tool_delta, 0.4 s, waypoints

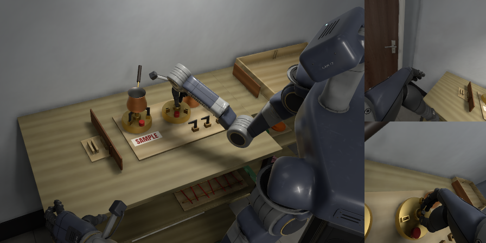R 57 969 1203, 0 100 -1, 21 1 98, 16, tips 13 32 124, 24 63 125, 6 64 124, -10 42 56, -22 42 51. L -188 783 525, -4 62 78, 97 20 -11, 96, tips 15 12 123, 21 -106 124, 4 -106 125, -13 -107 122, -28 -104 102. Base. Camera 1052, 5 67 74, 100 -8 0

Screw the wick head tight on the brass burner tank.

R499501500500498399505t501497501i500502501m500501501r500498508l501497506 L500499501 B500500500
